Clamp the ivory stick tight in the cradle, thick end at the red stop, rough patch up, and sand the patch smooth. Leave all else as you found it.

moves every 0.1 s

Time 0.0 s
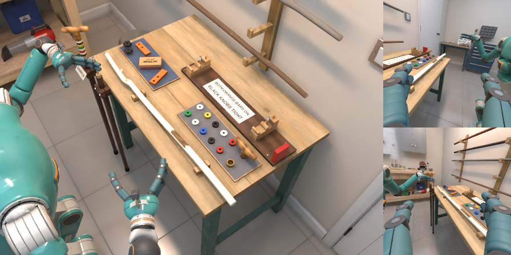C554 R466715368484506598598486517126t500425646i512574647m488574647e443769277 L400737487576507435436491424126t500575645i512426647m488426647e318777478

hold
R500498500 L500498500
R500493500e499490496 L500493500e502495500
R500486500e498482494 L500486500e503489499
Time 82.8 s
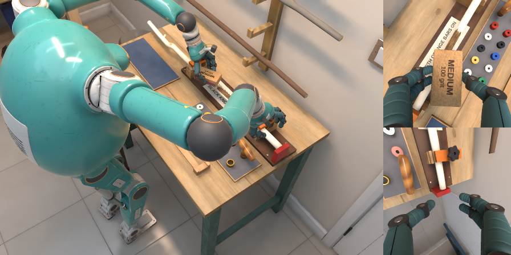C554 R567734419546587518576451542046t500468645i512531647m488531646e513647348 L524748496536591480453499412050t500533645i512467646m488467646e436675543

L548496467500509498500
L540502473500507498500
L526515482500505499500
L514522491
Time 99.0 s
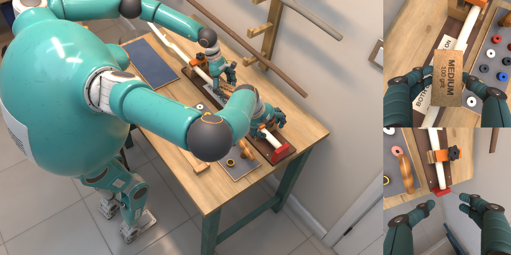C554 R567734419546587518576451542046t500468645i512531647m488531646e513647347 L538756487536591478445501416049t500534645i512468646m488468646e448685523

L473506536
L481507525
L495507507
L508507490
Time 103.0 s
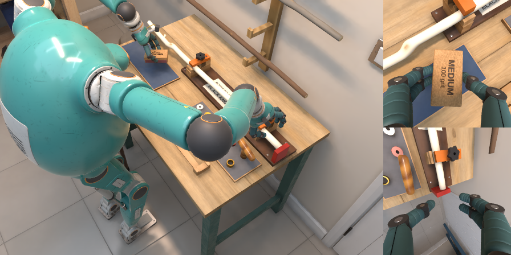C554 R567734419546587518576451542046t500468645i512531647m488531646e513647347 L464758540542591501501500400050t500534645i512468646m488468646e379672569

L478528515500496500500
L492531506
L499527501
L500519500
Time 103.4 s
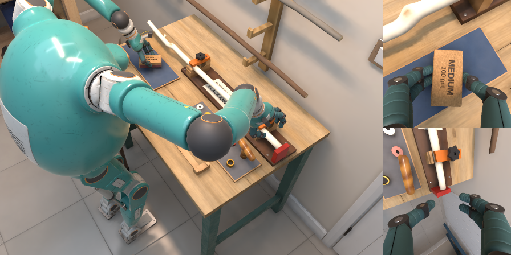C554 R567734419546587518576451542046t500468645i512531647m488531646e513647348 L458771545542591502504500400050t500534645i512468646m488468646e374679569

L500509499
hold
hold
hold
L500500500
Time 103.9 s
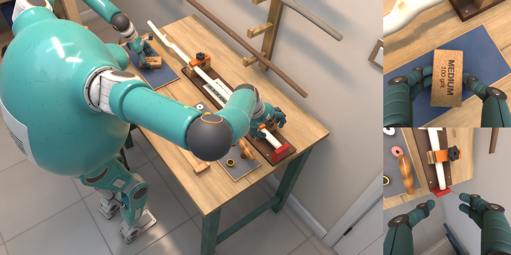C554 R567734419546587518576451542046t500468645i512531647m488531646e513647348 L458772545543590502504500400050t500534645i512467646m488467646e375681569

hold
hold
hold
L500500500
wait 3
Lt500478494i500516497
Lt500489498i500508499m500508499
Lt500501500i500500501m500500501
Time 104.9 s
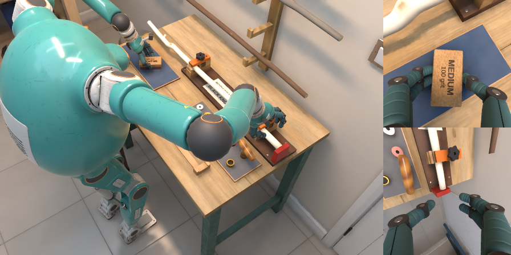C554 R567734419546587518576451542046t500468645i512531647m488531646e513647348 L458772545542591502504500400050t500534645i512467646m488467646e375681569

Lt500502500i500499500m500499500
Lt500503500i500498500m500498500
Lt500503500i500497499m500497499
Lt500506500i500493500m500493500
Li500495500m500494500
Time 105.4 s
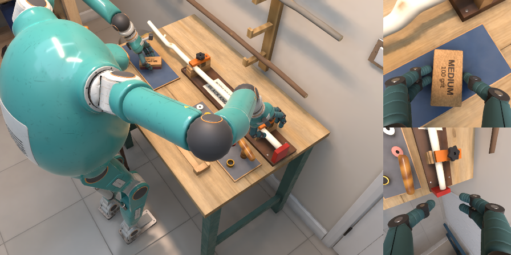C554 R567734419546587518576451542046t500468645i512531647m488531646e513647348 L458772545542591502504501400062t500540645i512461646m488461647e375681569

Lt500503500m500496500
hold
Li500499500
L498493500
L496483500
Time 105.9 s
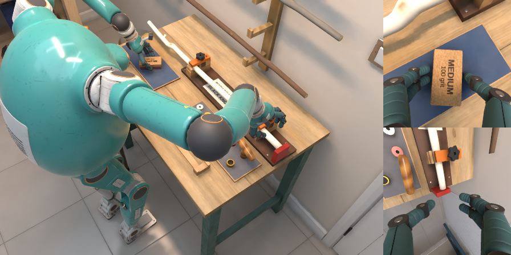C554 R567734419546587518576451542046t500468645i512531647m488531646e513647348 L457771544542591502504501400066t500542645i512460646m488459647e374680569

L488474501
L478469503
L466470508
L454477512
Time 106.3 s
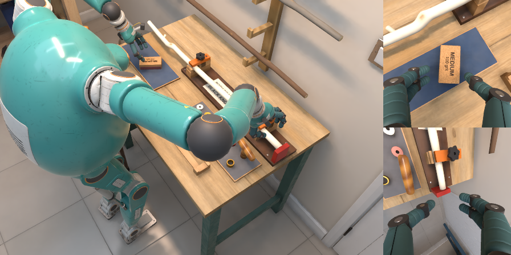C554 R567734419546587518576451542046t500468645i512531647m488531646e513647348 L448759546542591503504501400066t500542645i512460646m488459647e362669568

L453483512499500500500
L458486510
L467488508
L474491506
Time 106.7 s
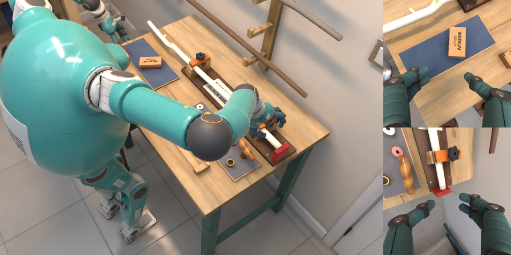C554 R567734419546587518576451542046t500468645i512531647m488531646e513647348 L431752551543590502504500400066t500542645i512459646m488459647e343659561

L484495505
L494498502
hold
hold
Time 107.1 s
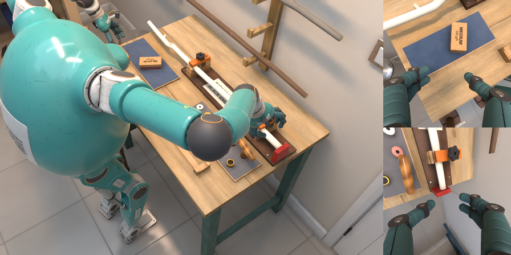C554 R567734419546587518576451542046t500468645i512531647m488531646e513647348 L425750552542591502504500400066t500542645i512459646m488459647e338656558

hold
hold
hold
hold
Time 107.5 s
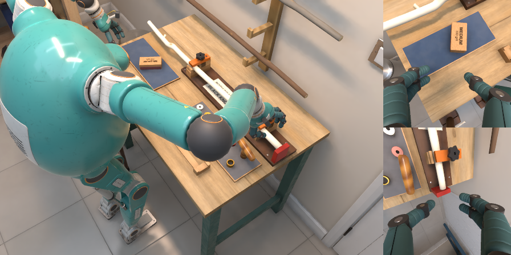C554 R567734419546587518576451542046t500468645i512531647m488531646e513647348 L425750552542591502504500400066t500542645i512459646m488459647e339656558

hold
hold
hold
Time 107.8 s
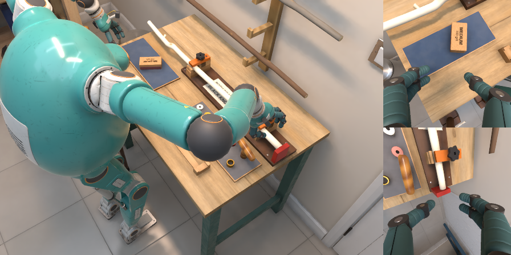C554 R567734419546587518576451542046t500468645i512531647m488531646e513647348 L425750552542591502504500400066t500542645i512459646m488459647e339656558

hold
hold
hold
hold
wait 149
done
